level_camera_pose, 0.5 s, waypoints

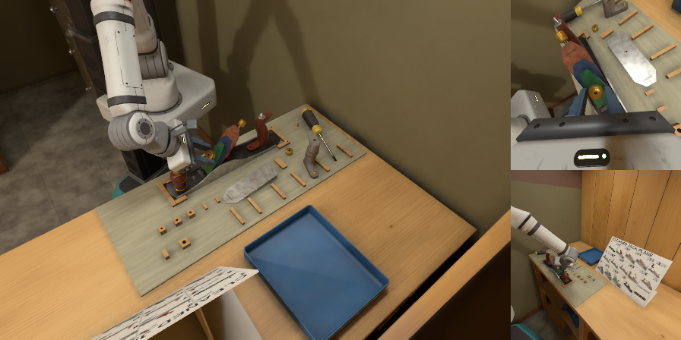R -117 614 587, 55 73 42, 26 33 -91, 33. Camera 1510, 1 75 66, 100 -1 0
R471653397555573542526533409033

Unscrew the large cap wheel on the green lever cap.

R471654397555573541437568463033
